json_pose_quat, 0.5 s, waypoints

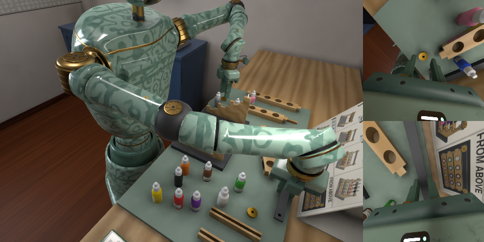R 700 -120 855, 1 21 -98, 100 -1 1, 21. L 371 240 874, 0 0 -100, 70 -71 0, 36. Base. Camera 617 -545 1347, -40 67 -63, 85 52 2
{"right": {"position": [0.700, -0.120, 0.855], "rotation": [0.071, -0.705, -0.701, -0.075], "gripper": 0.021}, "left": {"position": [0.371, 0.240, 0.874], "rotation": [0.002, 0.925, 0.380, -0.001], "gripper": 0.036}, "base": [0.000, 0.000, 0.000]}

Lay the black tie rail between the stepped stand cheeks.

{"right": {"position": [0.559, -0.060, 0.978], "rotation": [0.072, -0.705, -0.702, -0.075], "gripper": 0.000}}
